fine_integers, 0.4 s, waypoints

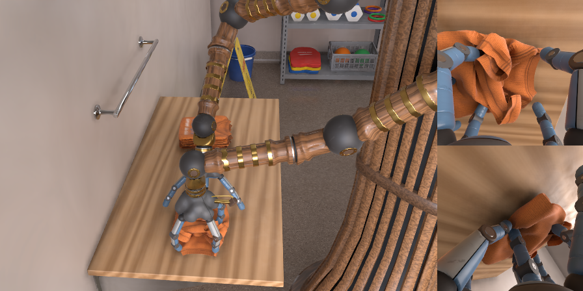R 459 -411 25, 32 35 -88, 59 65 47, 0, tips 0 -9 182, 132 0 169, 0 9 183, -131 0 168. L 550 -306 42, -2 -3 -100, -4 100 -3, 139, tips 0 79 179, 80 0 179, 0 -80 179, -80 0 179. Base. Camera 1083 544 1080, -48 -66 -57, -79 61 -3
45901,-41058,2528,10446,26941,6757,0,0,-913,18201,13167,-9,16856,-4,865,18322,-13124,15,16776,54968,-30592,4220,689,-31185,467,13936,0,7910,17928,7980,-22,17910,18,-7986,17884,-7980,8,17905,0,0,0

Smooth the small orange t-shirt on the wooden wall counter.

45537,-41535,3128,10449,26944,6752,0,0,2263,16026,11780,-9,17648,-11,-3627,15182,-12101,16,17458,54908,-30528,4297,700,-31234,355,13933,0,7934,17927,8004,-22,17909,10,-8004,17884,-8014,8,17904,-4,-26,-5
